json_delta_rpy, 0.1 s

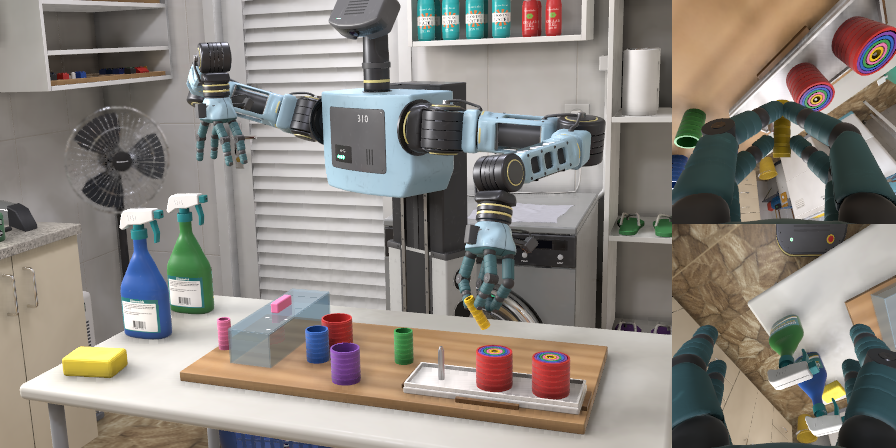R 373 -170 1168, 0 0 -100, 0 100 0, 112, tips 19 -66 131, 19 66 131, -19 66 131, -19 -66 131. L 322 575 978, 36 17 -92, 19 95 25, 0, tips 18 5 130, 19 -8 130, -19 -17 131, -19 13 131. Base. Camera 1339 1514 1414, -59 -78 -21, -79 61 -4

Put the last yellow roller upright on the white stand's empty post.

{"left": {"position": {"x": 6.9, "y": -3.6, "z": 0.1}, "rotation": {"roll": -1.7, "pitch": -2.6, "yaw": 2.3}}}
